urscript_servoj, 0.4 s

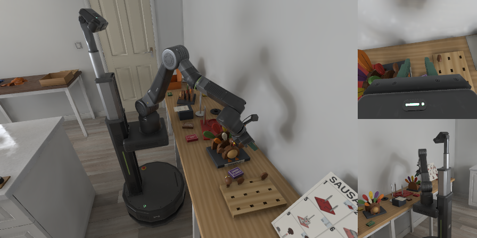R joints 50 46 63 39 50 -67, 541 -481 172, 63 -1 -77, -4 -100 -3, 39. Torso joints 455. Base. Camera 107 -1051 744, 13 84 -53, 98 -19 -5
servoj([0.8670, 0.7995, 1.1072, 0.6804, 0.8671, -1.1694])
rq_move(165)
set_torso([0.455])
set_base([0.000, 0.000, 0.0000])

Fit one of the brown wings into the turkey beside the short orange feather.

servoj([0.9495, 1.0102, 0.8683, 0.7009, 0.9338, -1.2671])
